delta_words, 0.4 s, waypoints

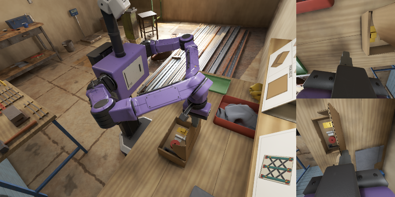R 141 529 348, 7 100 -4, 84 -8 -54, 0. L 180 680 598, 0 100 0, -80 0 -60, 0. Base. Camera 815, -9 71 70, 99 13 0

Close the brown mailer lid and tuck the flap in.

R left 64 up 2 away 42 tipaway 2 tipleft 4 open 1 L right 0 tipaway 0
